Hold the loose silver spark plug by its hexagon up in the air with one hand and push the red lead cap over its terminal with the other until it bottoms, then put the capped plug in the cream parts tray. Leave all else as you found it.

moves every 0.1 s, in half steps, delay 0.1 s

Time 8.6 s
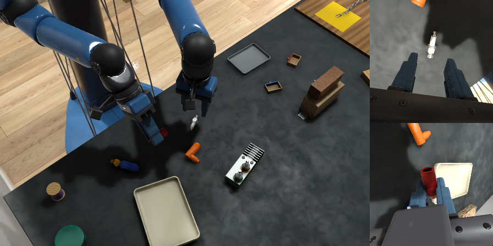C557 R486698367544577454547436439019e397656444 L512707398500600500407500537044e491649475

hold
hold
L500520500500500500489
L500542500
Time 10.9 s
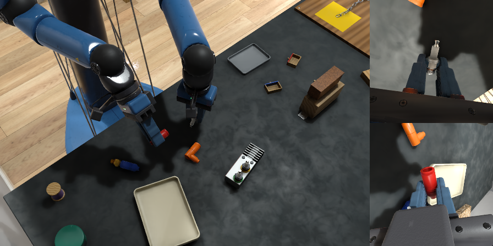C557 R487698367546574451545433442019e397656444 L512714398500600500407500538020e491649475

R516492496487496493500 L507446482515522516500
R518492496486496491500 L507462482517524520500
R520492497485496490500 L507470482515526521500
R520492500486496491500 L506474480513526521500
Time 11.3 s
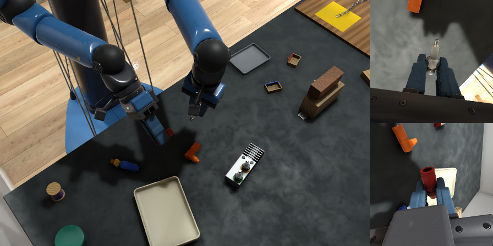C557 R491696366552566445542425450019e396656445 L513702395489599512416484551020e496642464

R520492503486498491500 L504476479513524521500
R521492507487498493500 L503476477513522521500
R521494513493498496500 L493480473510518518500
R521496516 L483486469504512513500
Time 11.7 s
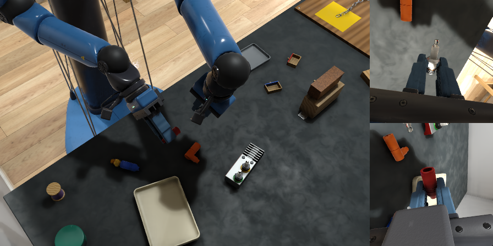C557 R495695367557556440539417459019e395656445 L514697390476594526431465563020e503630450

R511498511 L486492480501506507500
R503500506 L494496494
hold
hold
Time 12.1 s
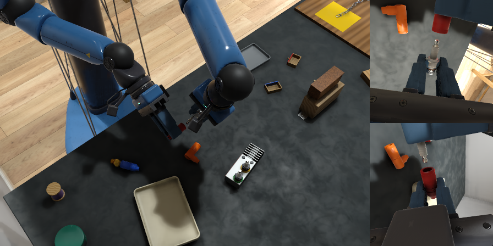C557 R498694369557555440538417460019e396656445 L512695385472591530437459566020e504622442

R506500503
R510500507499498501500
R514500511
R515500516500500500500
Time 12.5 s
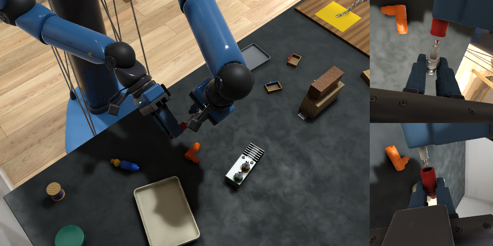C557 R500694370558555440539417461019e397656444 L512695386472591529437459566020e504622442

R515498516
R515498516
R515500516
R514500514499500499500
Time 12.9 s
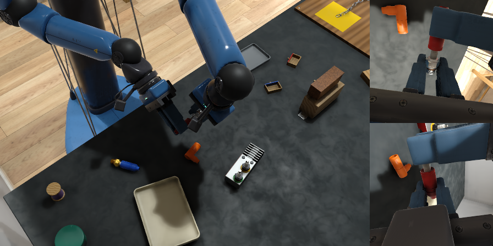C557 R503694373557555440539417460019e398656444 L512695386472591529437459566020e504622442

R513498510489500489500
R511496506479498479500
R510496507476498476500
R508496509478498477500
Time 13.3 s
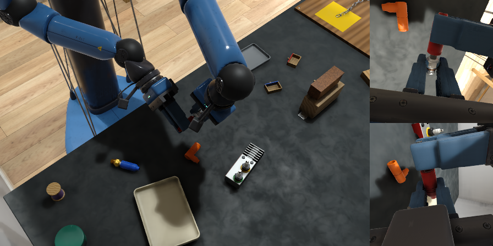C557 R505694374561545435532411468019e396656445 L513695386473591530436459566020e504622442

R511496511486496483500
R514498514
hold
R511498509
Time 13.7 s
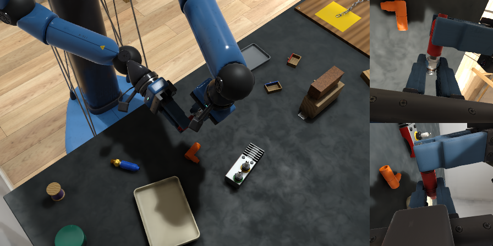C557 R505694375565531430521405478019e395656445 L513695387473591531437459566020e504622442

R507498504
R501496501
R497498497
R496498496 L494496494
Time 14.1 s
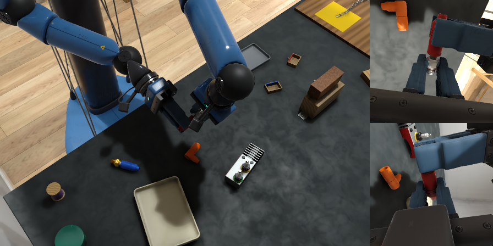C557 R505694375565531431521405478019e395656445 L512695386472591530437459566020e504622442

R497500497
R499500499
hold
hold
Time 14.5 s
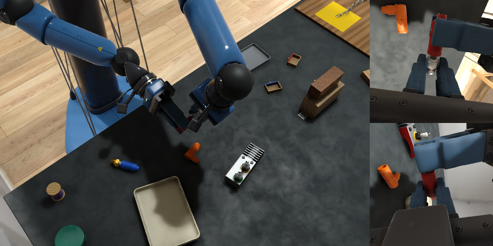C557 R505694374566530431521405478019e395656445 L512695386472591529437459566020e504622442

R504500504499498501500
R508498509497498503500 L500498500499500501500
R510498510501498504500 L499498499497500503500
R510500510508496509500
R508500509517496514500
